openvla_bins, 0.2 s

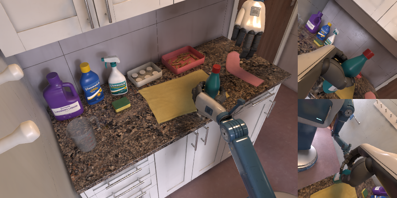R 416 -209 969, -4 70 71, -29 68 -68, 46, tips 21 33 176, 34 100 178, 9 100 178, -14 57 94, -31 55 85. L 304 -57 1086, 35 -54 76, 93 25 -25, 62, tips 22 -25 177, 29 -108 178, 5 -108 177, -18 -106 173, -39 -106 155. Camera 1861, -7 -71 -70

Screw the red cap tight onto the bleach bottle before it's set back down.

145 123 126 128 128 128 86 128 128 128 128 128 128 128 128 128 128 128 128 128 128 128 97 141 121 126 123 122 88 128 128 128 128 128 128 128 128 128 128 128 128 128 128 128
